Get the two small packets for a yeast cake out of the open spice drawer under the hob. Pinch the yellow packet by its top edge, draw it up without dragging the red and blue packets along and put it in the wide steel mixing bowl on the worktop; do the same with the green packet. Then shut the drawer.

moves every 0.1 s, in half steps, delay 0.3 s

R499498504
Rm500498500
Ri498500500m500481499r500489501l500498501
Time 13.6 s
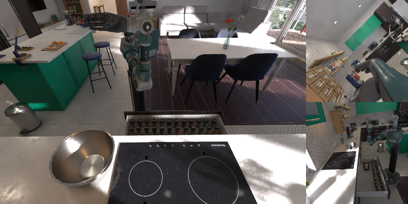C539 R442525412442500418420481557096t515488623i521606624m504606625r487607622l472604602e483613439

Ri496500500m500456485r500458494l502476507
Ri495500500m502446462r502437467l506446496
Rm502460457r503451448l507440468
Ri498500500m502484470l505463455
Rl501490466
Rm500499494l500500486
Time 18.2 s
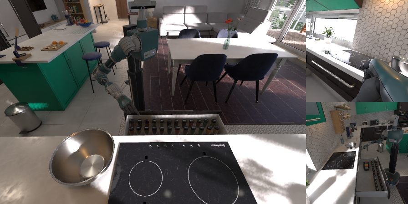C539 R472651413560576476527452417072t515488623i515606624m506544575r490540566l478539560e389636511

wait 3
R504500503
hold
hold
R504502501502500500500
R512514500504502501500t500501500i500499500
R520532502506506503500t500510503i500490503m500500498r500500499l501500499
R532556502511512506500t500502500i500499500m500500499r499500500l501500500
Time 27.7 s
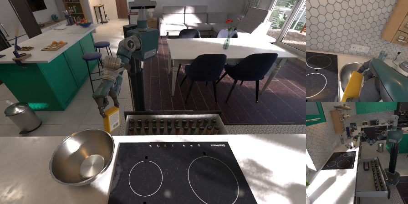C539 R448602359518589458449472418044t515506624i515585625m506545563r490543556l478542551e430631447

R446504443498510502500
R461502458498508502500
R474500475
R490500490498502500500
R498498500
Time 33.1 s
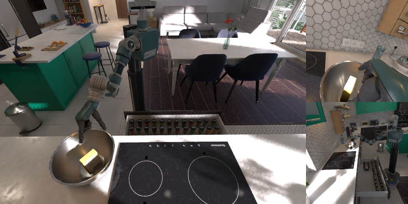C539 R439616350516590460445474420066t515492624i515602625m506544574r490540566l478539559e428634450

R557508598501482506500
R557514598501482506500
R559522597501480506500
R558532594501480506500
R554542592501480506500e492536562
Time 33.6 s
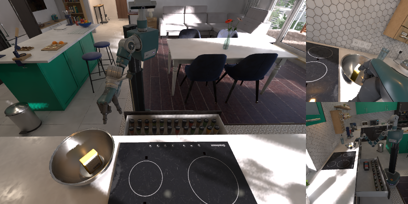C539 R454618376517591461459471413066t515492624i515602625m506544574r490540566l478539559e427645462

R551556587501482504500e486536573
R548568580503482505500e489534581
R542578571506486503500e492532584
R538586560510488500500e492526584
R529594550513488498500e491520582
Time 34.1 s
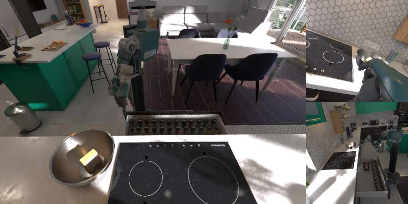C539 R468631399518592465476469408066t515492624i515602625m506544574r490540566l478539559e425655480

R525600541514488499500e490514577
R518606532514490499500e487508571
R514608525515490497500
R509610518515490497500
R506610511513490498500
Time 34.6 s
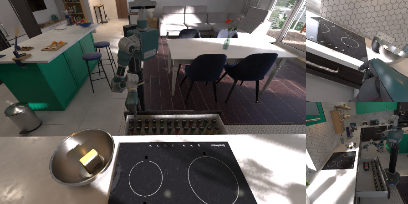C539 R475653411521595476485479403066t515492624i515602625m506544574r490540566l478539559e424659497

R503612507510490500500
R501612504511492498500
R498610502511492498500e489496504
R500608500511492498500e491496496
R498598500508494500500
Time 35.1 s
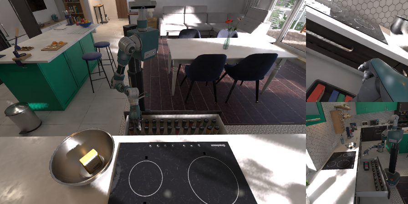C539 R477686414525596491495492400066t515492624i515602625m506544574r490540566l478539559e421659511

R500582502506496499500
R502558502504496501500
R500536502502498500500
R500518500
hold
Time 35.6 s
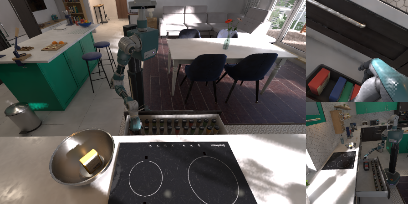C539 R477710414526597499500499400066t515492624i515602625m506544574r490540566l478539559e421659510

hold
hold
R500498502
hold
hold
R500498500
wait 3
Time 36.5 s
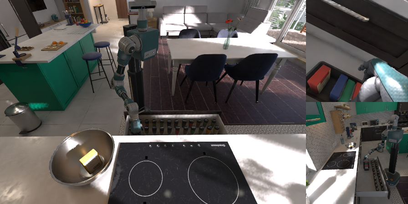C539 R477713414526597500500500400066t515492624i515602625m506544574r490540566l478539559e421660510

R502514502
R504530503
R504542503
R504548503
R502548502
R502544502
R500538502
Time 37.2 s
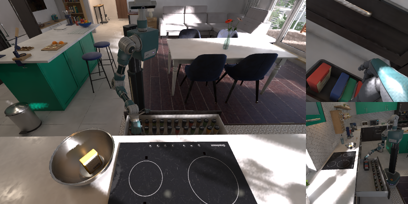C539 R477718414526597500500500400066t515492624i515602625m506544574r490540566l478539559e423660510

R500530502
R500516502
hold
hold
Rt500503500i500495500
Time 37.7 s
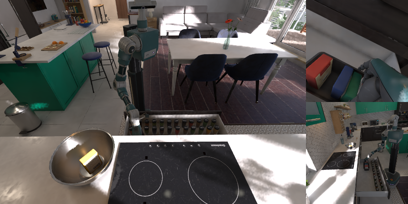C539 R478730414526597500500500400066t515492624i515602625m506544574r490540566l478539559e427661509

Rt500508500i500490500
Rt500512500i500487500
Rt500511500i500487500
Rt500511500i500494500
Rt500501500i500499500
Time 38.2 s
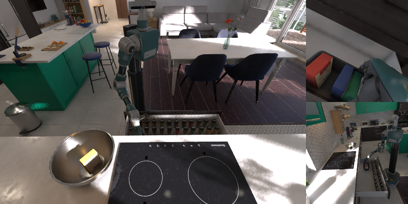C539 R478730414526597500500500400053t515500625i515591625m506544574r490540566l478539559e427661509

Rt500505500i500494500l501500500
Rt500509500i501487500m500500497r500500497l501500498
Rt500515500i501483500
R502484500i501485500m500500497r500500497l501500497
R502468500t501517499i501485499m500500497r500500497
R500448502m500500497l501500498
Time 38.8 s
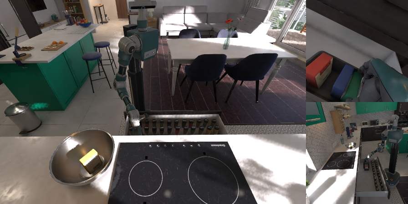C539 R478730414526597500500500400044t515505624i515585625m506544572r490540564l479539558e427661509

R498432502m500500497r500500497l500500498
R500422500
R502420500t501515500m500500497r500501497l500500498
R502424502e476490489
R500430500m500500497r500501498l500501498
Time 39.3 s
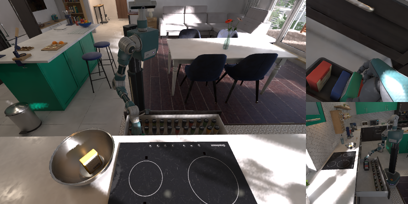C539 R477716414526597500500500400043t515506624i515585626m506544567r490540560l479540554e423660510

R500444500
R500462500m500501498r499501498
R502480502
Rr500501499l500501499
hold
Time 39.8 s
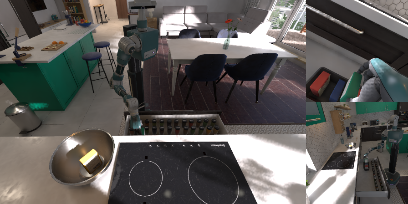C539 R477701414526597500500500400044t515505625i515584626m506544564r490541557l479540552e419659509

hold
hold
R500482500
R500460500498502500500
R500436498494504499500
R502416500494504501500
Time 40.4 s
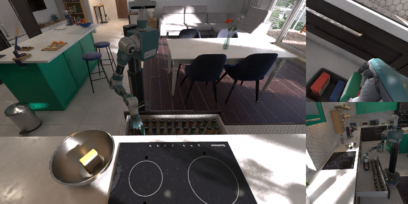C539 R478698414526597500500500400044t515505625i515584626m506545563r490542556l478542551e419658508

R502400498491506502500
R502392498491508502500
R500388498492508500500
R499388496492506500500e501494451
R497388493489506502500e501490441
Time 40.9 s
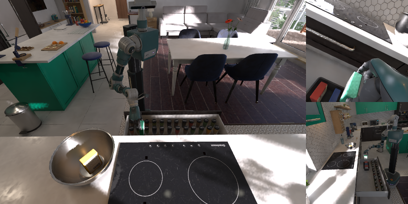C539 R478675413525597492495493400044t515505625i515584626m506545563r490542556l478542551e419658504

R494388491489506502500
R492390488490508500500
R489390484489508502500
R486392479487510502500
R480394476487510502500
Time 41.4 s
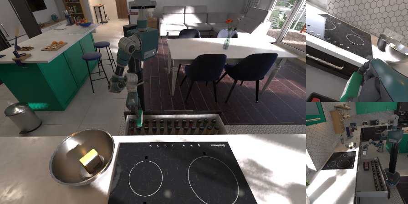C539 R476649411523596483490485402044t515505625i515584626m506545563r490542556l478542551e420657493

R473398471487510502500e501460419
R466402463487510502500
R458410453489510502500
R451418446492512500500
R445434437496520499500
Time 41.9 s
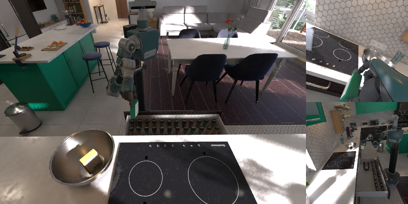C539 R469619402519593469480473406044t515505625i515584626m506545563r490542556l478542551e423647467

R438448431500524500500
R432466426500526500500
R429478424500528500500e482464476
R429492424500526500500e483470483
R427500423500524500500e486474487
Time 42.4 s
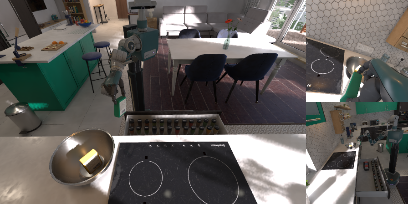C539 R456603386514592464466471411044t515505625i515584626m506545563r490542556l478542551e423636455

R427506421500522500500e490476488
R429506424500520500500e490474486
R438506431498516500500e492476486
R446506441498512500500
R461504458498508502500
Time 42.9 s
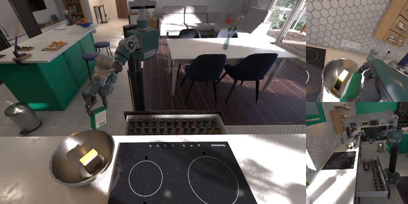C539 R434603362506593464446473420044t515505625i515584626m506545563r490542556l478542551e419626449

R474502475
R488500490498502500500
hold
hold
R501498504500500502500
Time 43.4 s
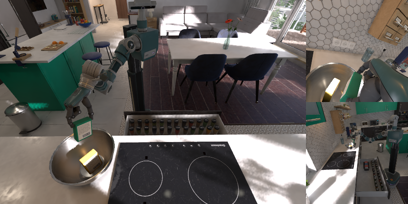C539 R425604351504593463441473424044t515505625i515584626m506545563r490542556l478542551e418622446

hold
R500500502
R498512498502500498500
R498526491505500497500
R495544485507500493500
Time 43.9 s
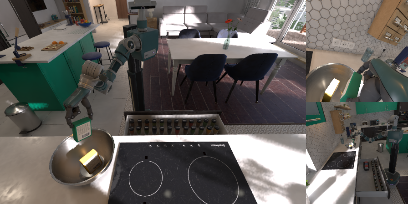C539 R425604351504593463441472425044t515505625i515584626m506545563r490542556l478542551e418622446

R492556478510500492500
R490566476512500490500
R489568473512500488500
R489570473512500488500
R490568476512500490500t502516500r499501500
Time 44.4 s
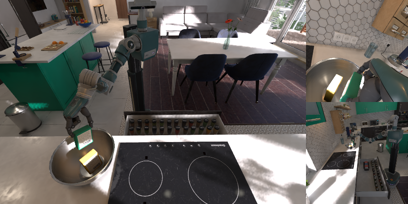C539 R423617345509595471439482423044t515505625i515584626m506545563r490542556l478542551e420623446

R493558480510500492500
R494546487507502495500
R495534493
R496528497500500500500
R498524500
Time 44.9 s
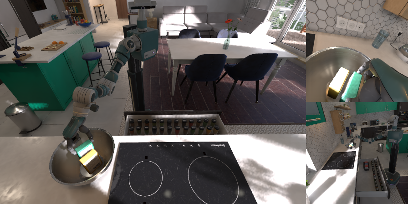C539 R421633339518596481438496421044t516506625i515584626m506545563r490543556l478542551e423623444

R500520502
R500510502
R499502504t500512500i501489500
Rt499504500i500496500
Rt500499500i500501500
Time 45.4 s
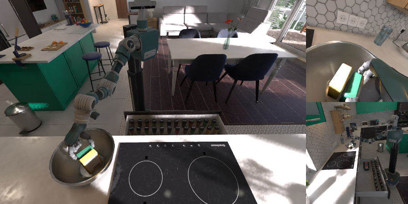C539 R420640338518597481438496422044t517506625i515584626m506545563r490543556l478542551e424625445

Rt500498500i500501500
Rt500498500i500501500
Rt500498500i500502500
Rt499495500i500507500m500499502r500499501l500499501
Rt499495500i500507500m500499505r500500503l501498503
Rt499498500m500498507r500499504l501498505
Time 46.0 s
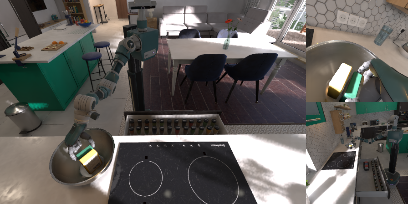C539 R420640338518597481438496422048t517503625i515587626m506545563r490543556l478542551e424625445

Rm500499507
Rm500500506r501497504
Rr500498504l500500502
hold
Rr500500502l500500502
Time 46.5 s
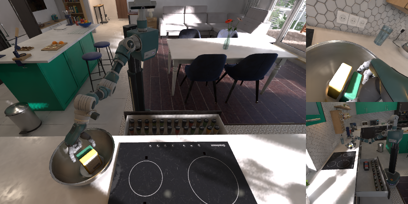C539 R420640338518597481438496422055t515499625i515594626m506543571r490542561l479539556e424625445

Rr500500502
Rl501500502
hold
hold
R501496504
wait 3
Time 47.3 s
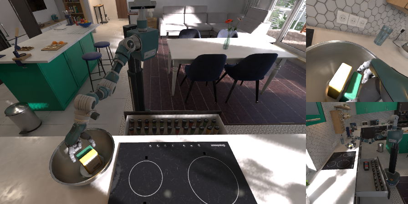C539 R420640338518597481438496422055t515499625i515594626m506543574r490540566l479539559e424625445

R501480506498500502500t500493500i500507500
R502458509493500505500e488492500
R504434513486500510500
R507418518481498515500
R524416535483494515500t500499500
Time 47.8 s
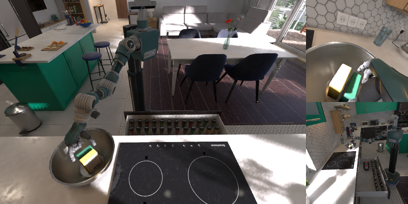C539 R421636338516596479438493422064t515493625i515601625m506543574r490540566l479539560e423624445

R545428555486490512500
R562456571493482507500
R570484580501476504500
R574502583504472503500
R576508583504472501500e498534532
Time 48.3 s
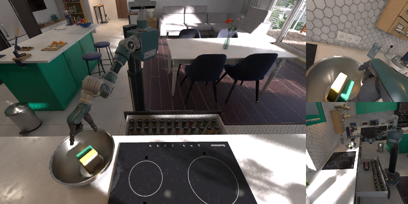C539 R429618349508594467446476420066t515492624i515601625m506543574r490540566l479539560e420628450

R578510584506470501500e496530530
R578512584506470503500
R578514584506470503500
R578516584506472501500
R578520584506472501500
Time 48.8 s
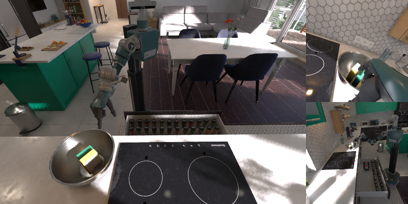C539 R449620371513595472469477408066t515492624i515601625m506543574r490540566l479539560e419637458

R578524582506470501500
R579528580506470501500e505522527
R577534578506472501500t500503500i500496500
R577538576504476503500t500508500i500490500
R576542573504478503500t500512500i500487500
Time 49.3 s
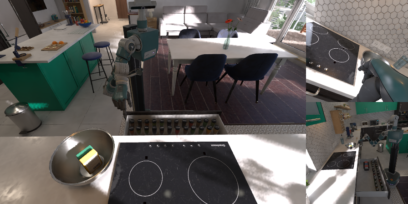C539 R470625392517596479494480402066t515492624i515601625m506543574r490540566l479539560e422644465

R576548571501484504500t500511500i500488500
R575556569501492506500t500511500i500487500
R573562567499494506500t500512500i500494500
R570566562499494508500t500510500i500495500
R567572557499494508500t500501500i500497500e514520531
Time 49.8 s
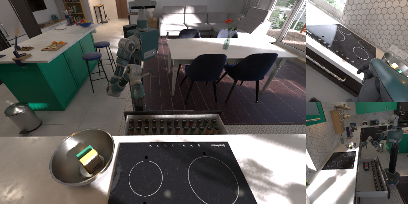C539 R488636409517597484510482402044t515505625i515585625m506543574r490540566l479539560e424650471

R565578553499494508500t500503499i501491499m500500499r500501499l500500499
R563580553499494508500t500502500i500498500m500500501r500501500l500500501
R563580553498494510500t500504500i500497500m500500501l501500500
R564580551499494508500t500501500i500503500r500500501l500500501
R563580553499494508500i500502500
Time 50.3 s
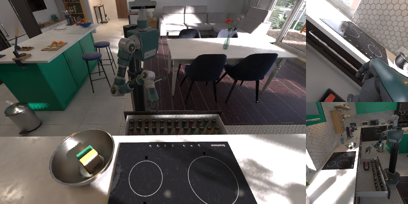C539 R507657426510598483517482403028t515516624i515574625m506543573r490540565l479539559e431657482

R561580556499496508500e529516532
R558576560499496506500e529514530
R555572567499496506500e530514536
R553568575499494506500e531514540
R547562584497496507500e529510540
